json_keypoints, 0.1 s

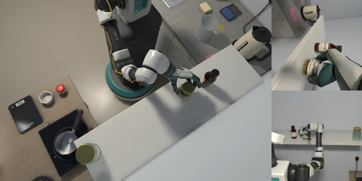R 581 -110 42, 69 -6 -72, 9 100 0, 54, tips 21 17 125, 22 86 129, 3 86 127, -13 107 122, -28 104 102. Camera 661 -453 817, -23 19 -95, 54 84 4
{"arm": {"points": [497.4, -102.4, 128.5, 577.2, -146.7, 42.3, 583.8, -73.4, 42.2], "thumb": [21.0, 17.5, 125.3], "index": [22.0, 86.3, 128.7], "middle": [2.8, 85.9, 127.1], "ring": [-12.5, 106.7, 121.6], "little": [-28.1, 104.4, 102.2]}}

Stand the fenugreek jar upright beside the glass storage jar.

{"arm": {"points": [497.3, -102.4, 128.5, 577.7, -139.0, 42.3, 583.0, -80.9, 42.2], "thumb": [21.0, 40.5, 121.3], "index": [21.3, 73.3, 128.5], "middle": [4.1, 76.8, 125.7]}}
